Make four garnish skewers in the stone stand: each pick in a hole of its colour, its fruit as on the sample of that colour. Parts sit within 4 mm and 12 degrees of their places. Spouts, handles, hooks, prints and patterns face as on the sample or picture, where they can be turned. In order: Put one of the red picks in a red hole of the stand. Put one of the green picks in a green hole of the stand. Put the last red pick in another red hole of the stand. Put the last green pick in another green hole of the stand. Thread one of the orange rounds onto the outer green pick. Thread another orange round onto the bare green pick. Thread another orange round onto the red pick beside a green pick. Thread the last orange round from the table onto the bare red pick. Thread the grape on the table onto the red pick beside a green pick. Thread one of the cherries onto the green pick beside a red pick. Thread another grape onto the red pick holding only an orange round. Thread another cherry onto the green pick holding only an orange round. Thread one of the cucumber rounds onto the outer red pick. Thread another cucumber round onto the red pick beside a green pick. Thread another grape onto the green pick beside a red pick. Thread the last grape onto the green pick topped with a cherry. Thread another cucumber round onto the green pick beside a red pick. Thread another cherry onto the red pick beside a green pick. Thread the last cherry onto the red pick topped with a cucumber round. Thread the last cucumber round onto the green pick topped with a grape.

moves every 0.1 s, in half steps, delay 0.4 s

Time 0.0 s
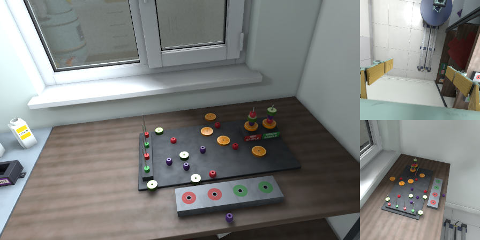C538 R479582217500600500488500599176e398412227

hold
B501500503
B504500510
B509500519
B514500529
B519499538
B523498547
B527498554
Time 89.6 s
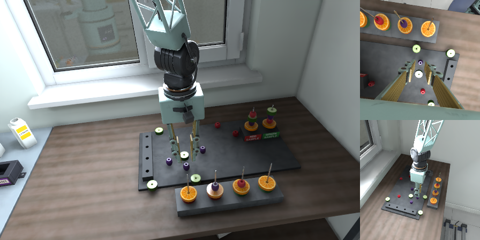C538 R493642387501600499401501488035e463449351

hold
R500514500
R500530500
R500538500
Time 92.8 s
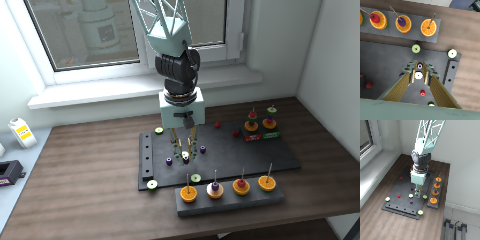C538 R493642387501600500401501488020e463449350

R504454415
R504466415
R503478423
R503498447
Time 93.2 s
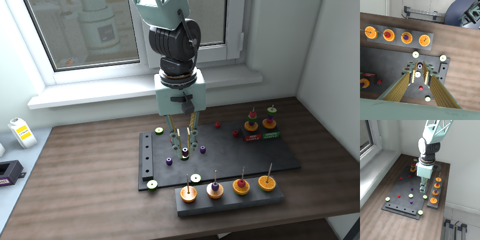C538 R494624377501600501401501488020e458434336

R503514475
R501516494
R500506498
hold
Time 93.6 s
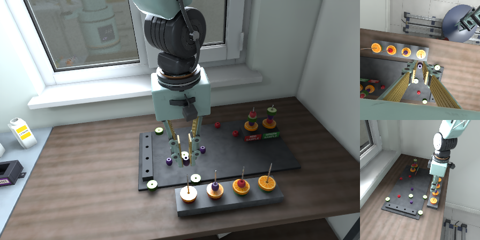C538 R494616357500600502401501488020e458424321

hold
R500510500
R500520500
R500528500
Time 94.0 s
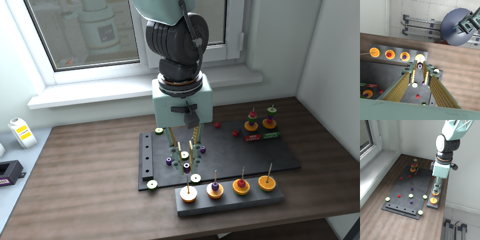C538 R495618356500600500401500488020e459426322

R500530500
R500538500
R500550500
R500556500
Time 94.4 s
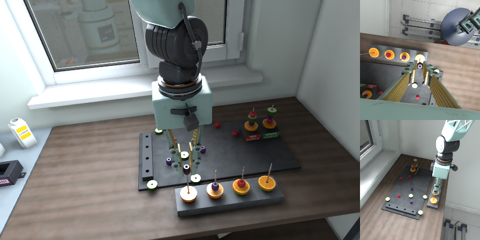C538 R494620356500600500401500488020e460427323

R500556500502500500507
R500554500
R500552500
R500540500
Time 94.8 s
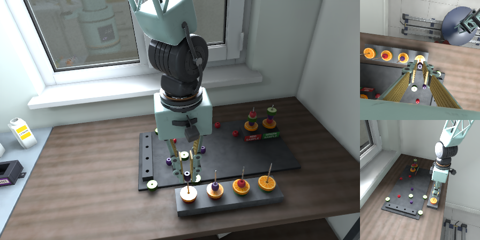C538 R494628356500600500401500488019e465433328

R500526500
R500512500
hold
hold
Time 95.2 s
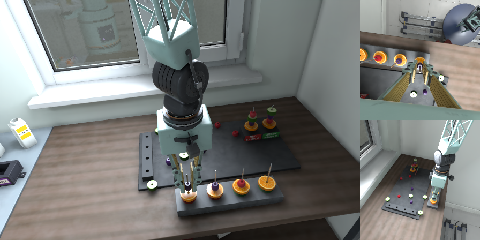C538 R494639356500600500401500488019e471441333

R500502500498500500514
hold
R500502500500500500500
hold
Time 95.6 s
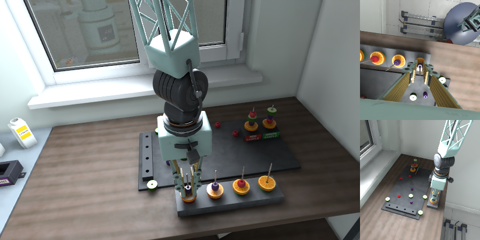C538 R494642356500600501401500488019e473443335

R500496500
R500480500
R499462506
R495452533
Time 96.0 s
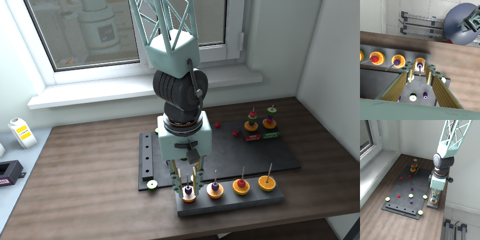C538 R494643355500600500401500488034e473444335

R487458564500500500503
R480480588
R480500602
R479514606
